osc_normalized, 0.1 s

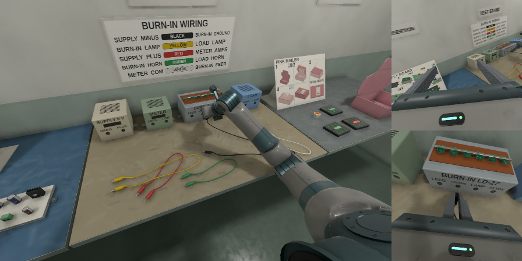R 748 -339 58, 70 -2 -71, -2 -100 0, 12. L 442 520 327, 91 -40 -7, -41 -90 -11, 128. Base. Head -22 40. Camera 133 -31 542, 71 -28 -65, -37 -93 0

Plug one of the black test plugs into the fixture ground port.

[0.013, 0.001, 0.000, 0.002, 0.007, -0.007, 0.99, 0.000, 0.000, 0.000, 0.000, 0.000, 0.000, -1.00, 0.000, 0.000, 0.000, 0.000, 0.000]
